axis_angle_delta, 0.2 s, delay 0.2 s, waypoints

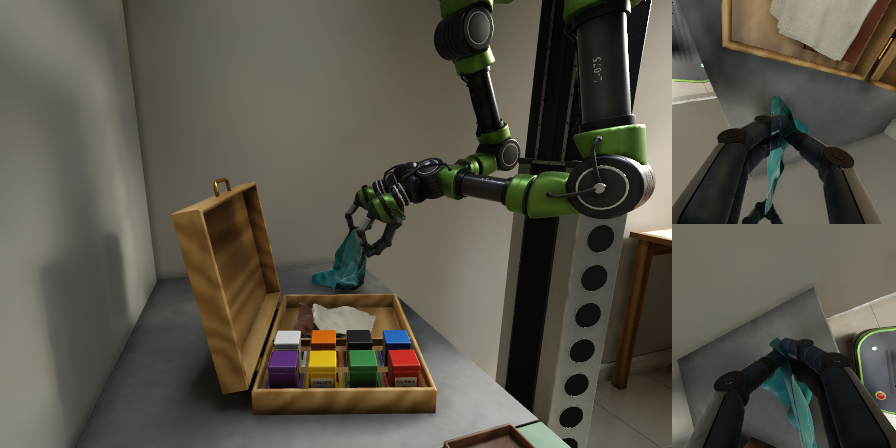R 379 -249 139, 36 -35 -86, -92 5 -40, 0, tips 0 -5 146, 12 4 147, -12 3 147. L 374 -29 139, 35 -19 -92, 94 9 34, 0, tips 0 5 146, 12 -4 147, -12 -4 147. Base. Camera 530 827 399, -8 -97 -22, -100 9 0

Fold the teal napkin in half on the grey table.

right position: 0.1 0.0 0.3; rotation: 0.03 -0.58 0.81 0.4; thumb: 0.0 1.6 -0.9; index: 0.0 -1.2 -0.6; middle: 0.0 -1.5 -0.7
left position: 0.2 0.0 0.3; rotation: -0.68 0.02 -0.73 0.3; thumb: 0.0 -1.6 -0.9; index: 0.0 1.3 -0.6; middle: 0.0 1.3 -0.6
base: 0.0 0.0 0.0
